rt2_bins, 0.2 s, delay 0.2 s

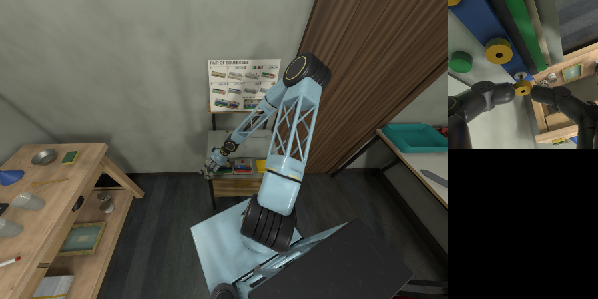R 561 9 56, 22 46 -86, -65 73 22, 18, tips 0 -22 158, 30 99 174, 0 19 160, -30 99 174. Camera 8 170 936, 57 -27 -78, -43 -90 0

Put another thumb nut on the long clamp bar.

0 128 128 127 127 129 116 250 128 128 128 128 128 128 128 128 128 128 128 128
